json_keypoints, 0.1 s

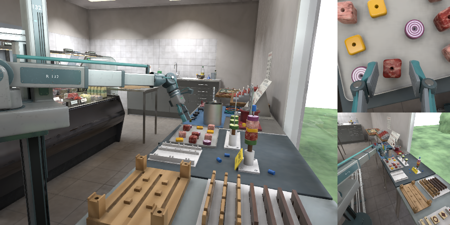R 307 775 893, 47 17 -87, 34 -94 0, 46. Base. Camera 1110 -116 1167, -71 67 -20, 68 73 3
{"arm": {"points": [250.4, 755.3, 996.6, 296.0, 806.2, 892.7, 318.1, 744.5, 892.8]}, "base": [0.0, 0.0, 0.000]}

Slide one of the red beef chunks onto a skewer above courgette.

{"arm": {"points": [248.9, 760.3, 987.6, 296.2, 809.6, 883.7, 316.2, 747.2, 883.8]}}
